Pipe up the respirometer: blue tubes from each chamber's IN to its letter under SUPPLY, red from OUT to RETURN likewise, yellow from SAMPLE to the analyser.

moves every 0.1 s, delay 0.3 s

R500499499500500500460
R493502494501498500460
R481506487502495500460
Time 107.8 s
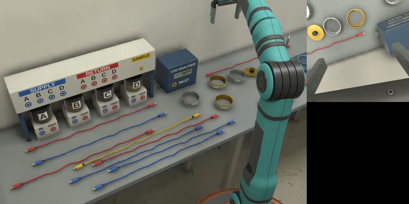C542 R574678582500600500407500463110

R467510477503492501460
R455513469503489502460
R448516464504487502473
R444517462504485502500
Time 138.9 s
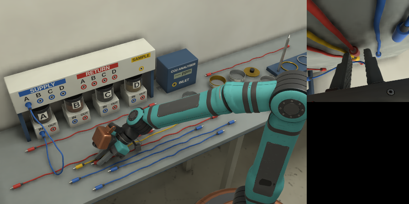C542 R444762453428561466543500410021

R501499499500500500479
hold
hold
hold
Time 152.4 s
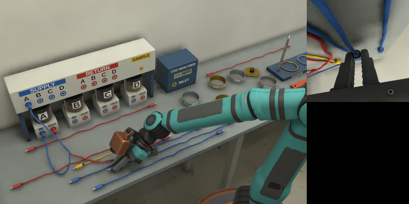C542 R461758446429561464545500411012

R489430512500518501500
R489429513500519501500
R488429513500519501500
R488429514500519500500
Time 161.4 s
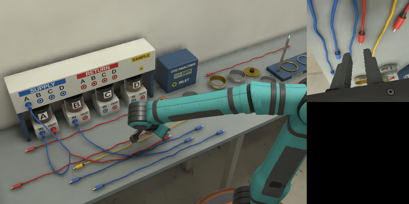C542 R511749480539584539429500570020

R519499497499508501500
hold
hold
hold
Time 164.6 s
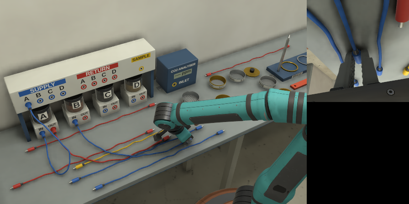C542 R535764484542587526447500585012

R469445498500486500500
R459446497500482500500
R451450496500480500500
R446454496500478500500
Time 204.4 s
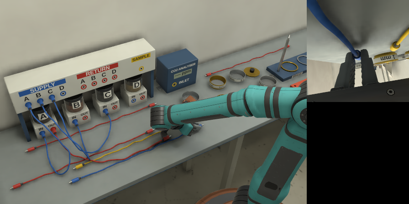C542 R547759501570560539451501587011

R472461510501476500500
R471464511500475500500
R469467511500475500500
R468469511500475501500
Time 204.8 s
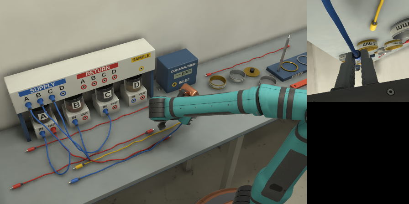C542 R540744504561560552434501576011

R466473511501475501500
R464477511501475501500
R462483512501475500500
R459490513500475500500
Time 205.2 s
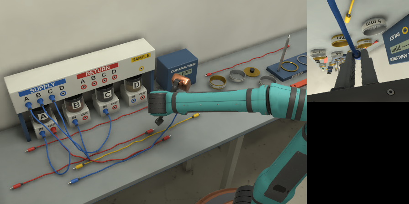C542 R529732507543560567416501554011

R458500513500475501500
R459508513500475501500
R462516512500475501500
R464521512500475501500
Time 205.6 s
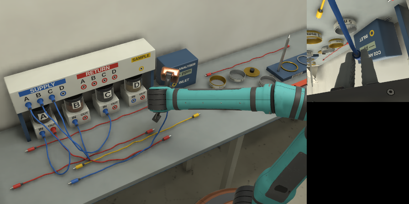C542 R516726512522560577404501527011

R465526511500475501500
R466530510500475501500
R468533509500475501500
R470536509500475501500
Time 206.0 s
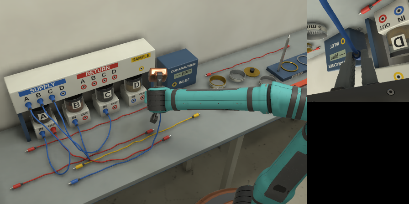C542 R503730516500560580400501499011

R472537512500477501500
R473537515500481500500
R477533518499487500500
R481529519499491500500
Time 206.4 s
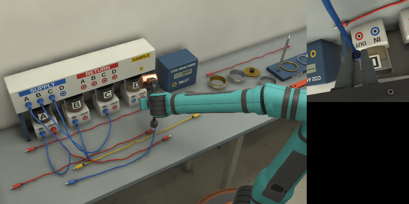C542 R491741519476560577405501470011

R487521519
R491514516
R495507510
hold
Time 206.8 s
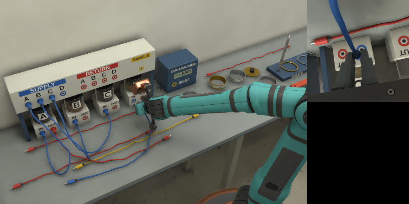C542 R482752525463560571412501453011

hold
hold
hold
hold
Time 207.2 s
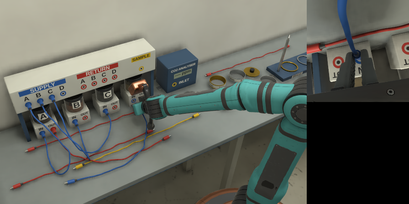C542 R480756530462561570412500452011

R500498503501500501500
R498498505
R497498508
R496498508
R496498509
R496499508
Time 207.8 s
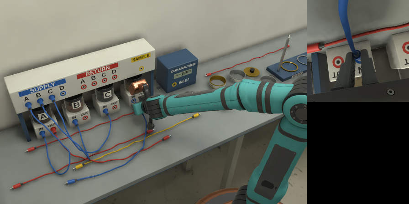C542 R479756530461560570412500452011

R498499506
hold
hold
hold
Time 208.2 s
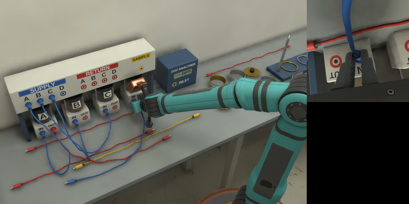C542 R478756533461560570412500452011

R498499505
R497499509502500501500
R496499512
R495499513503500501500
R495499513
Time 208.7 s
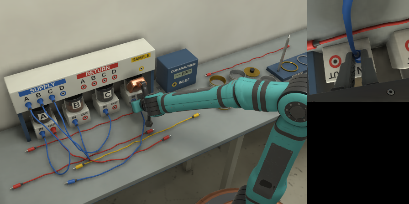C542 R478756533461560570413500451011

hold
hold
hold
R499499505501501501500
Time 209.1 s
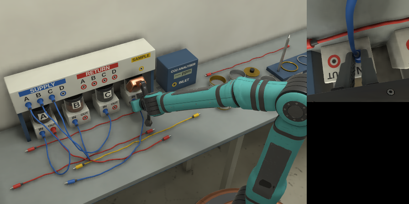C542 R477756535460559570413500451011

R500499501500501500500
R501499499
R502499498
hold
hold
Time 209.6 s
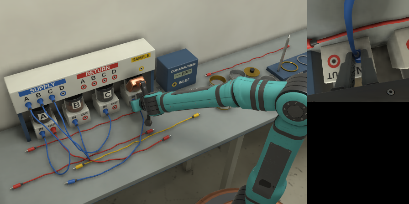C542 R477756535461560570413500451011

hold
R502499499500500500510
hold
hold
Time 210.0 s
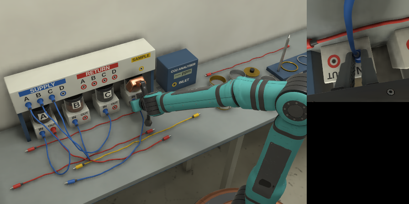C542 R477756535461559570413500451011

R502497497
R507493489
R512488478
R516483468500499500500
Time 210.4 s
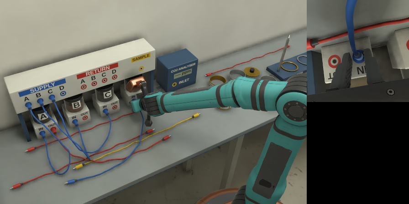C542 R477756535461560570413500451021

R514482462499497500500
R505485457498493499500
R493490454496487498500
R481494452496482497500
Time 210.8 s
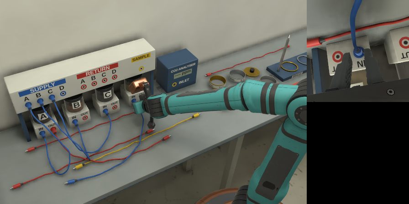C542 R481752527460559570413500451021

R474497452495479496500
R470497451495478496500
R469498451495477496500
R469498450495477495500
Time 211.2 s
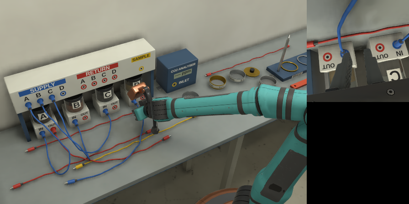C542 R478750512452563561421500438021

R469499450495476495500
R469499450496477495500
R469498450496477495500
R469498449496477495500
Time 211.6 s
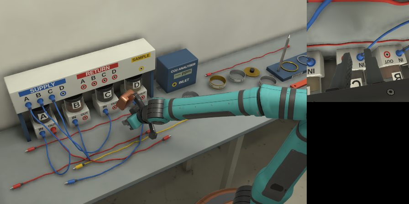C542 R468749495443569544440501420021

R469498449497476494500
R469499449497476494500
R470499450498476494500
R470499450498477494500
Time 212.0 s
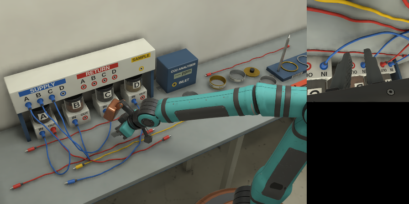C542 R458749478438574525463500407021

R470499450498477494500
R470498449499477493500
R470498449499477493500
R471498450500477494500
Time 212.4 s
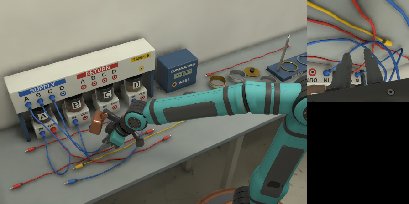C542 R448749462440579507489501401021

R473499453500478494500
R477499461500482495500
R482499470500486496500
R490499482500491498500
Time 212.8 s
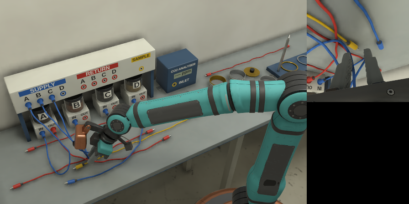C542 R438749445446584492516501401021

hold
hold
R500499499
hold
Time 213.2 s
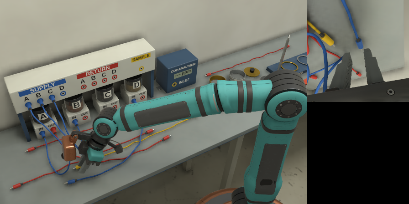C542 R433749435452587485531500405021

hold
R492509497
R484519495
R478527493
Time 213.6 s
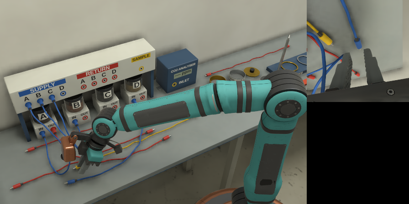C542 R432749435452586484531500405021

R479527494500499500500
R485523495
R490518496
R494514497
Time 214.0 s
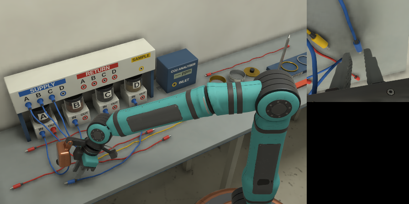C542 R427756433453587484532500405021

R496511498
hold
R500503499
R501500499
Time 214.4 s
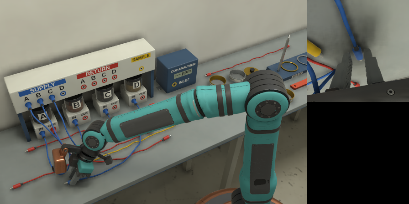C542 R423762432453587484532500405021

R501499499500500500479
hold
hold
hold
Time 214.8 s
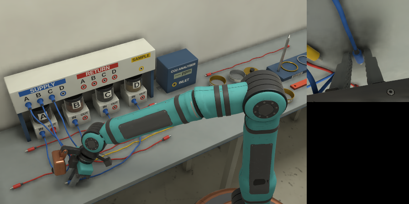C542 R422764432453586484532500405020

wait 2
R501485500500501500500
R501471503500503500500
R501456509500509500500
R500451515500515500500
R499453520500520500500
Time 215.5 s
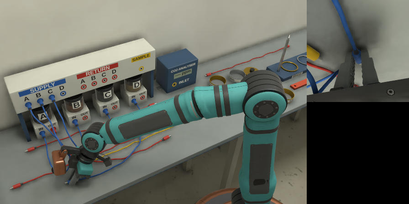C542 R422763432453587484532500405012

R499456523501523501500
R499461524501524501500
R499463525501525500500
R499465526500525500500
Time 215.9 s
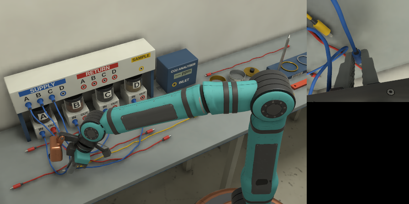C542 R422748436451587490518499402012

R499466528500525500500
R499468529501524500500
R499469530501524500500
R499473532501524500500
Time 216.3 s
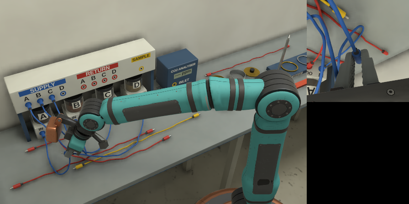C542 R421736445451587505489499401012

R499475535501525501500
R499477537501525500500
R499479538501525500500
R499479538500524500500
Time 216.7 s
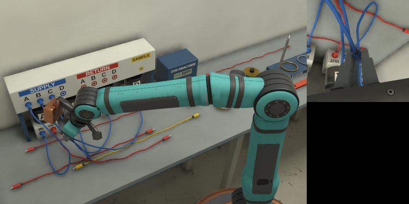C542 R421726455454587519462500408012

R500478537500524500500
R500476536501524500500
R499476535501524500500
R497482534501521500500
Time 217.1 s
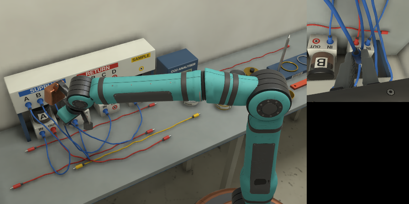C542 R420719468461587531437500422012

R494490534501517500500
R491502532500511500500
R489509529500506500500
R490512524500503500500
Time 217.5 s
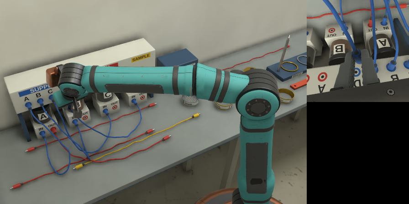C542 R419712480471587541418500443012

R492509518
R495505510
hold
R501499501
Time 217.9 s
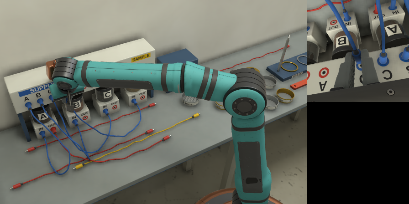C542 R415714490476587543413500451012

hold
hold
hold
hold
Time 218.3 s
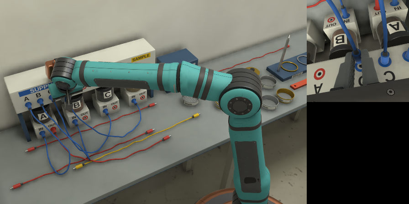C542 R413716493476587544412500452012

hold
R502498499
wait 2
R501498502
R500498505
R498498508
R497498509
R496498508501500500500
R497499508
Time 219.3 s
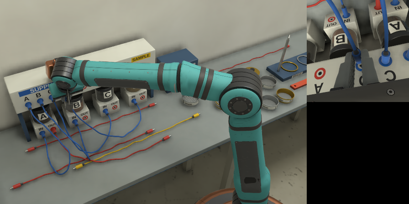C542 R413715494476587544412500452012

R498498506
R499498505
hold
hold
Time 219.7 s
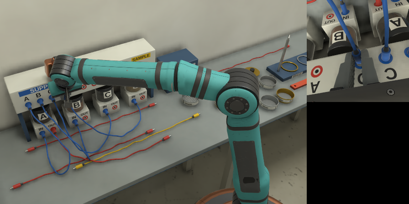C542 R412715496476587543413500451012

hold
hold
R499499506
R498499510502500501500
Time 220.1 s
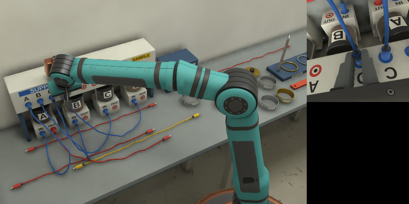C542 R412715497476587543413500451012

R497499513
R497500515
R497500515
R497500514504501502500
hold
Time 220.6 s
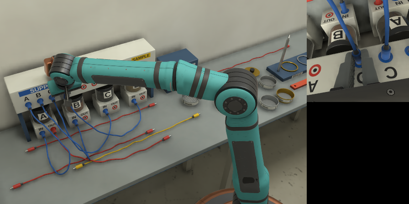C542 R411715497476587542413500451012

hold
hold
R500499505503501501500
R502498501502501501500
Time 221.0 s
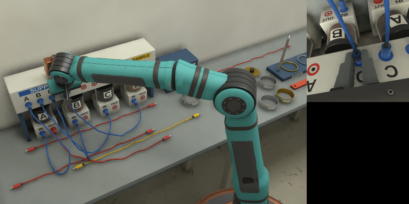C542 R411715498476587542413500451012

R503498498
R504498498
R504498498
hold
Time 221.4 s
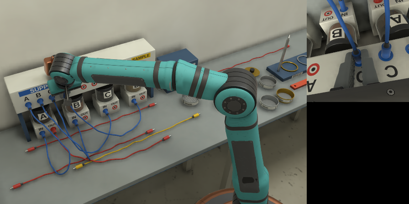C542 R411715498475587543413499451012

hold
R504498499500501499510
R503498500500501499508
R502498499
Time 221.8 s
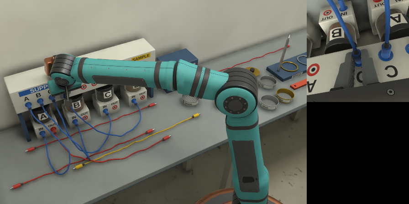C542 R411715498474586544413499451012

R502499497
R507493488
R513487478
R519482469500501500500
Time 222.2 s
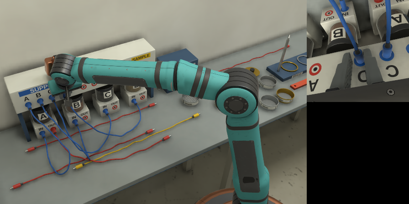C542 R412715498475586544413500451020

R524482466500503500500
R531490472500508500500
R538501481500513500500
R543512492500519500500
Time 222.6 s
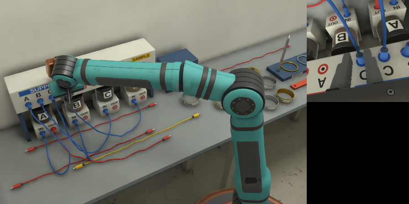C542 R416712490476586544412500452020

R544520498500522500500
R544523501500523500500
R544525503500524500500
R545524503500524499500
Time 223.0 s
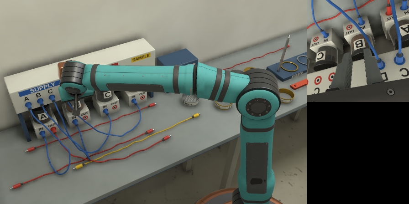C542 R428713485483586548406500467020

R545525503500524499500
R544525503500524499500
R545524503500524500500
R544524503500524500500
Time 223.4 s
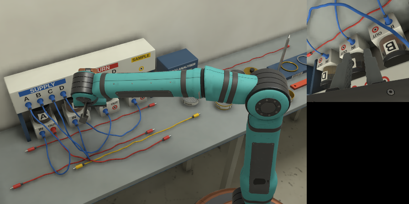C542 R443721486497586550400500494020

R545524503500524500500
R544525503500524499500
R545525502500524499500
R544525502499524499500
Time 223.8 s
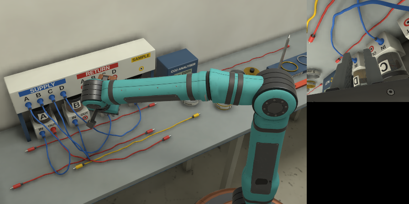C542 R457730487511586549402499522020

R544524502500524500500
R543524502500524500500
R541522501500522500500
R534518501500519500500
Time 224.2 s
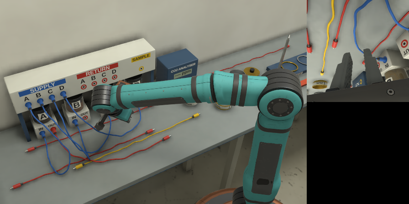C542 R472739489524586544413500549020

R526514501500514500500
R516508500
R508503500500504499500
hold
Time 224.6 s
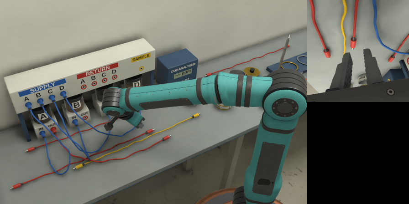C542 R485747489534587537427499569020

hold
hold
R504504503504500496503
R507509506508500492500
